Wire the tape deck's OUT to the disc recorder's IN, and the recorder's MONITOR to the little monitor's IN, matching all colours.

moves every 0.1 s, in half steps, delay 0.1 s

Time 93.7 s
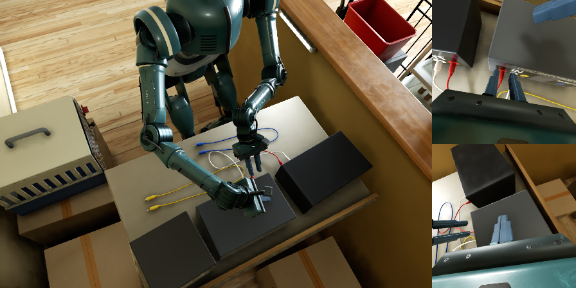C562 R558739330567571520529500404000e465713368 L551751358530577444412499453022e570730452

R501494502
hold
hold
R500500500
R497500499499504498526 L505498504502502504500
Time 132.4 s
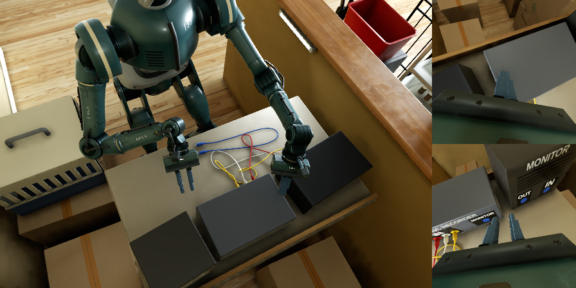C562 R489745336523564427405500470022e407740374 L566737332493584446401500513000e557716431

L500500500 B498487497
B499492498
hold
hold
hold
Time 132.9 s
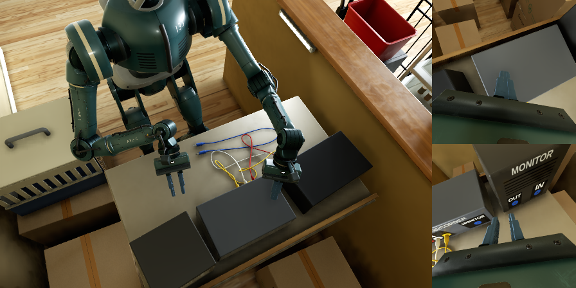C562 R484745334522564427404500471022e403740372 L562737330493584446401500514000e553716429

hold
hold
E495500
E475500
E445500
E410500
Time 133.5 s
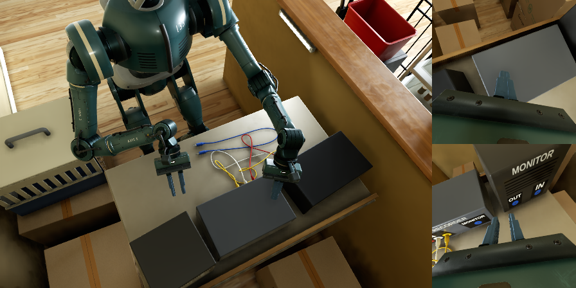C562 R484745334522564427404500471022e403740372 L562737330493584446401500514000e554716429

E382500
E365500
E364500
E378500
E406500
